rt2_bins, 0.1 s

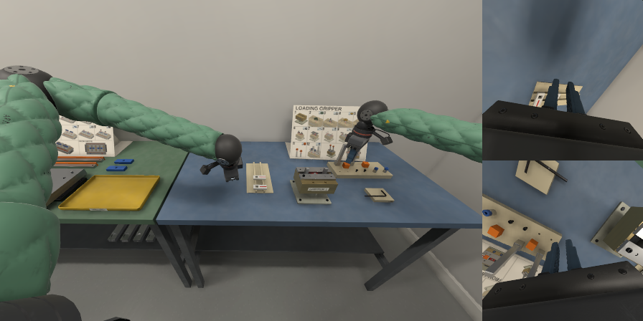R 822 -316 129, -1 0 -100, -81 58 0, 14. L 628 173 115, 49 11 -87, 79 38 49, 15. Base. Camera 149 19 540, 79 19 -58, 23 -97 0

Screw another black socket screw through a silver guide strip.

0 130 124 127 128 128 159 222 128 128 128 128 128 128 219 128 128 128
